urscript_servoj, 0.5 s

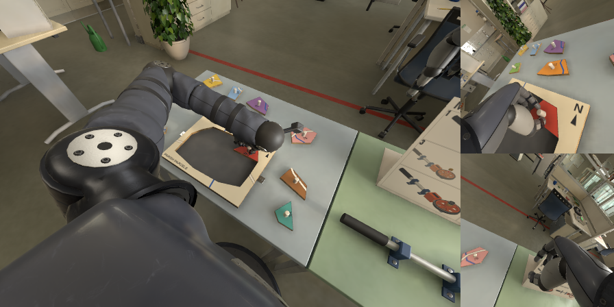R joints 104 12 -81 80 -112 90 -114, 611 13 331, 0 0 -100, 100 0 0, 12, tips 15 28 124, 16 66 126, 6 43 74, -10 40 66, -21 39 60. L joints 69 53 -94 127 43 -112 139, 422 281 38, 1 3 -100, -41 -91 -4, 9, tips 15 -29 124, 15 -63 125, 7 -44 67, -9 -40 60, -21 -41 54. Torso joints 561. Base. Head 45 55. Camera 101 51 561, 40 41 -82, 71 -70 0
servoj([1.8210, 0.2164, -1.4075, 1.3914, -1.9626, 1.5716, -1.9981]) # right
rq_move(223) # right
set_thumb([0.015, 0.028, 0.124]) # right
set_index([0.016, 0.066, 0.126]) # right
set_middle([0.006, 0.043, 0.074]) # right
set_ring([-0.010, 0.040, 0.066]) # right
set_little([-0.021, 0.039, 0.060]) # right
servoj([1.2072, 0.9245, -1.6385, 2.2102, 0.7426, -1.9526, 2.4180]) # left
rq_move(230) # left
set_thumb([0.015, -0.029, 0.124]) # left
set_index([0.015, -0.063, 0.125]) # left
set_middle([0.007, -0.044, 0.067]) # left
set_ring([-0.009, -0.040, 0.060]) # left
set_little([-0.021, -0.041, 0.054]) # left
set_torso([0.561])
set_base([0.000, 0.000, 0.0000])
set_head([0.7891, 0.9618])

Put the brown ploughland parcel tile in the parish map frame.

servoj([1.8214, 0.2171, -1.4069, 1.3908, -1.9619, 1.5715, -1.9994]) # right
set_thumb([0.015, 0.027, 0.125]) # right
set_index([0.015, 0.066, 0.126]) # right
set_middle([0.006, 0.044, 0.074]) # right
servoj([1.2664, 0.9071, -1.6457, 2.2299, 0.7996, -1.9803, 2.4280]) # left
rq_move(219) # left
set_thumb([0.015, -0.027, 0.124]) # left
set_index([0.015, -0.066, 0.126]) # left
set_middle([0.007, -0.044, 0.072]) # left
set_ring([-0.010, -0.040, 0.065]) # left
set_little([-0.021, -0.038, 0.058]) # left
